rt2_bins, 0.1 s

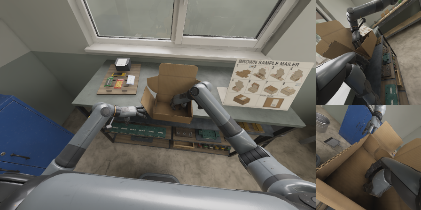R 548 -85 879, 10 -1 -100, 7 100 0, 18, tips 16 31 123, 25 63 123, 6 67 124, -14 67 121. L 446 165 868, 12 -25 -96, -41 87 -28, 96, tips 18 26 116, 28 -100 125, 6 -95 124, -22 -144 97. Base. Head 5 52. Camera 121 8 1444, 62 5 -79, 9 -100 0

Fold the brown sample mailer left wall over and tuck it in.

0 128 128 128 128 128 128 194 128 128 128 128 128 128 128 128 128 128 128 128 135 122 132 122 126 132 0 128 128 128 128 128 128 128 128 128 129 128 129 128 128 128 128 128
